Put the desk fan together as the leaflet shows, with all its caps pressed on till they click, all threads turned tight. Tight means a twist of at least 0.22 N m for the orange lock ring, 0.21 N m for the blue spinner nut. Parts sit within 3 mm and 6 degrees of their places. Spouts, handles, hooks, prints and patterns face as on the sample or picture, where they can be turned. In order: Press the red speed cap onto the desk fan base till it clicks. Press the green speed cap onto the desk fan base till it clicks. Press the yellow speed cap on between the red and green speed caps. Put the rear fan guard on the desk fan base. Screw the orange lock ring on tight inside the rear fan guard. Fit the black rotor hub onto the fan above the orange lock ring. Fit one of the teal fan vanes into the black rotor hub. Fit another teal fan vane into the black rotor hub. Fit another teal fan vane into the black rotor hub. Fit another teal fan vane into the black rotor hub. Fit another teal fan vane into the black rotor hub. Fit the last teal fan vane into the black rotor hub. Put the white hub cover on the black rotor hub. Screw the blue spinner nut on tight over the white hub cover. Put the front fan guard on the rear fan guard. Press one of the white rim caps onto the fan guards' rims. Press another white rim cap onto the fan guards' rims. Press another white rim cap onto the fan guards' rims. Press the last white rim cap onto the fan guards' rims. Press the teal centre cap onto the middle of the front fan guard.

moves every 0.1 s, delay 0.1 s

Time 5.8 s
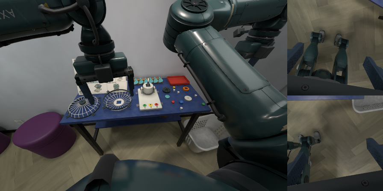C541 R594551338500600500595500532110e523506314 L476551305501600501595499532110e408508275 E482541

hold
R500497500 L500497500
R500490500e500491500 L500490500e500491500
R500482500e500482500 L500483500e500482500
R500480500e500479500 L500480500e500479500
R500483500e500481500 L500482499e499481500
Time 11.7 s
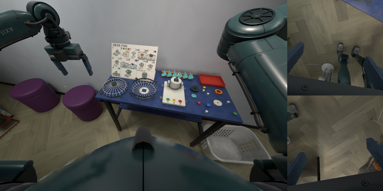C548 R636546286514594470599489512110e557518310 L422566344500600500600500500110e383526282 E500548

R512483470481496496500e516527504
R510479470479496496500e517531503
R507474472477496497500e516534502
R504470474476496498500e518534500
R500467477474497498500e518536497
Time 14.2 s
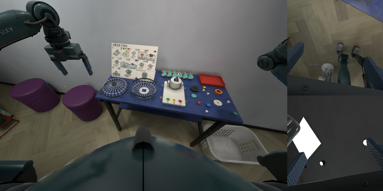C548 R597498301464420452582448525110e629557257 L422566344500600500600500500110e383526282 E500548

R450528505509513479500e499496507
R442528502519511479500e494503519
R443530502523510481500e492503523
R447532503526510481500e492501522
R450534506528509481500e491499524
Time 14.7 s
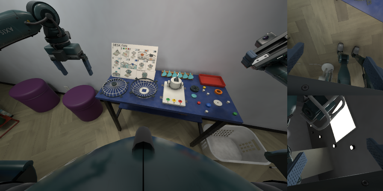C548 R570515304429452449560420492110e630553259 L422566344500600500600500500110e383526282 E500548

R454535509529508482500e490497525
R459535512530507483500e490495523
R464535515531505483500e489492524
R468534518532504483500e489490523
R474532522533503483500e490488520
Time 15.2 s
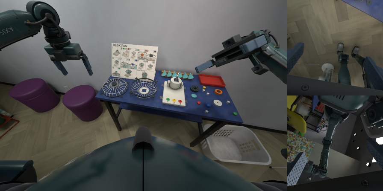C548 R548534311415509448529425441110e624551272 L422566344500600500600500500110e383526282 E500548

R479530525533501484500e490486519
R486529527535499484500e491486516
R496530525536494485500e494484511
R507531519534489487500e498484505
R514530513529485489500e501488500
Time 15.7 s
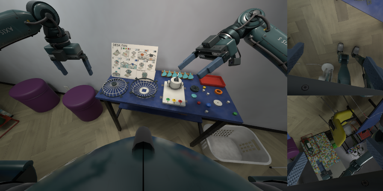C548 R541551324427561468518472406110e619543282 L422566344500600500600500500110e384526282 E500548

R519528510525484490500e503489497
R521525509522483490500e503489497
R521522509520482490500e503490497
R522520508518481489500e502491496
R523518508517482489500e502492497
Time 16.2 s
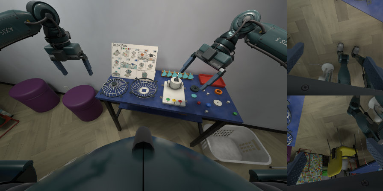C548 R551565330450585481547508412110e620537281 L422566344500600500600500500110e383526282 E500548

R523515507515482490500e502493497
R523513507512482490500e501493498
R522512506510483490500e501493498
R521510505509484491500e503494495
R520508505508485491500e503494495
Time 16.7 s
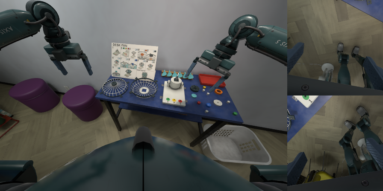C548 R564572334473596490575515436110e622533279 L422566344500600500600500500110e383526282 E500548

R519507505507486491500e501495498
R518506504506486492500e501495498
R516505503505488493500e501495498
R515504503504489493500e501496498
R513503503503490494500e501497498
